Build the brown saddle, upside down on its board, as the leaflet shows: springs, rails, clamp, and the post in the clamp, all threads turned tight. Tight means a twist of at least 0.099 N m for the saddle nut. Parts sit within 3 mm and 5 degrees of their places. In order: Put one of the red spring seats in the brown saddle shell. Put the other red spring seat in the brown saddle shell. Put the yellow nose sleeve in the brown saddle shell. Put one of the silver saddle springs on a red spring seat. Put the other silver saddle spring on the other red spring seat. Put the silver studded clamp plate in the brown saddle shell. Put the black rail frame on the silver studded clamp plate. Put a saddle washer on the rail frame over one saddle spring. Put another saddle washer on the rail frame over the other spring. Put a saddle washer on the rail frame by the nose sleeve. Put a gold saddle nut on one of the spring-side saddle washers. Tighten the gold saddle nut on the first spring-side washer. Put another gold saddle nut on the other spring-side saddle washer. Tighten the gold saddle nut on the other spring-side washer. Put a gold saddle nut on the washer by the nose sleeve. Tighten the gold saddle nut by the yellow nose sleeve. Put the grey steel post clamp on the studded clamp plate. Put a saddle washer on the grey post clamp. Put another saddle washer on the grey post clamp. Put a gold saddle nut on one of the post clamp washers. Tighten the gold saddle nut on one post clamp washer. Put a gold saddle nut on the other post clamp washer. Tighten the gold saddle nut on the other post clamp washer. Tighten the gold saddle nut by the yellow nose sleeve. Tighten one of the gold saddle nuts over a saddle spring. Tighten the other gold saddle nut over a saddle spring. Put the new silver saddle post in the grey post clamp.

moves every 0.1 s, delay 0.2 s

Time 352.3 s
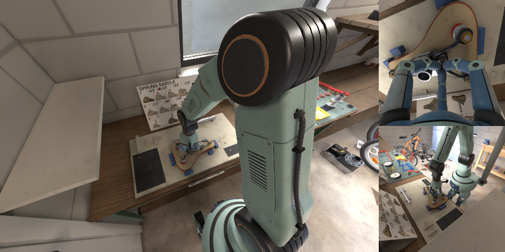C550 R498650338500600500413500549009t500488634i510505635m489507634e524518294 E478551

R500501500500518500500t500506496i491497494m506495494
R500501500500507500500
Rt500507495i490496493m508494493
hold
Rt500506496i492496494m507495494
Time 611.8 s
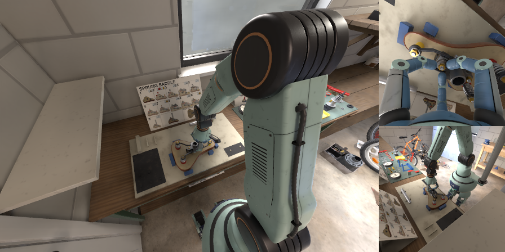C550 R514652344500600500406500465023t500481633i517509632m484510632e530519298 E478551

R500500500500483500500t500504498i495498497m505497497
R500500500500491500500t500499501i501501501m499501501
Rt500503499i496498498m504498498
Rt500499501i501501502m499501502
Rt500502499i497498499m503498499
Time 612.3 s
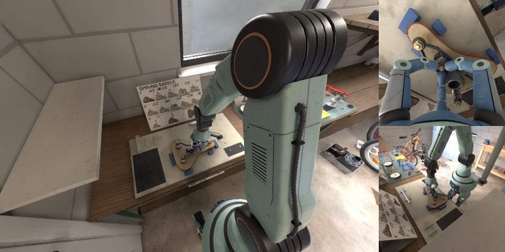C550 R514653344501600500422500438015t500485631i513508631m487507631e530519298 E478551

Rt500503501i498499502m502499502
Rt500504501i497498501m503498501
Rt500499501i500500501m499501501
Rt500502498i496498497m503498497
hold
Rt500504498i495497497m505497497
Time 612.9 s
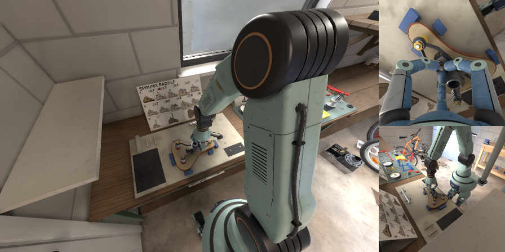C550 R514652344501600500422500438010t500487633i511507633m489507633e530519298 E478551

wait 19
R500501500500508500500
R500501500500515500500
R500501500500511500500
hold
hold
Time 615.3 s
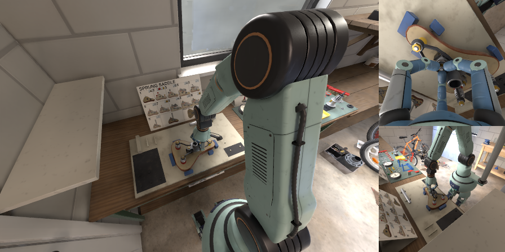C550 R514652344501600500415500447010t500487632i511506632m489507632e530519298 E478551

R500501500500508500500
R500501500500515500500m503496498
R500501500500511500500
hold
hold
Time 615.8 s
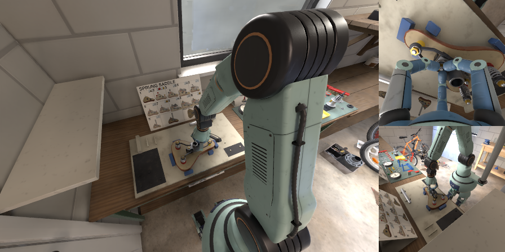C550 R514652344501600500409500459009t500487632i511505632m490507632e530519298 E478551

R500501500500509500500t500504498i494499497
R500501500500515500500i493499496m504495497
R500501500500511500500
Rt500505497i493498495m506494496
R500501500500501500500
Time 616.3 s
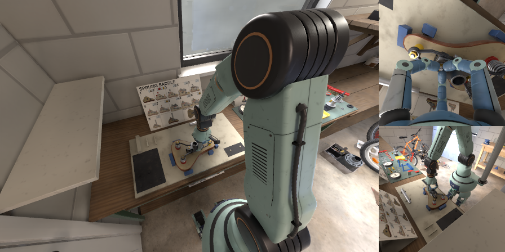C550 R514652344500600500404500473009t500487632i510506632m489507631e530519298 E478551

Rt500506496i492497494m507494495
Rt500507496i491496494m508493495
hold
Rt500508495i490496493m509493493
Ri489495492m509492492
